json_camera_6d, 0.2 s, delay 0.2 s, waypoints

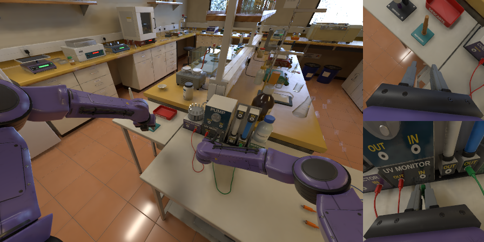R 190 114 756, 43 -10 90, 87 31 -38, 13. L -174 35 721, -2 37 93, 100 -4 4, 36. Base. Camera 1422, 0 -77 -64
{"right": {"position": [0.190, 0.114, 0.756], "rotation": [0.242, -0.946, -0.217, 0.871, 0.310, -0.380], "gripper": 0.013}, "left": {"position": [-0.174, 0.035, 0.721], "rotation": [-0.047, -0.928, 0.370, 0.999, -0.035, 0.039], "gripper": 0.036}, "base": [0.000, 0.000, 0.000]}

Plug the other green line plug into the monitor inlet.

{"right": {"position": [0.199, 0.104, 0.767], "rotation": [0.239, -0.947, -0.216, 0.874, 0.307, -0.377], "gripper": 0.000}, "left": {"position": [-0.173, 0.035, 0.720], "rotation": [-0.047, -0.928, 0.370, 0.999, -0.035, 0.040], "gripper": 0.036}, "base": [0.000, 0.000, 0.000]}
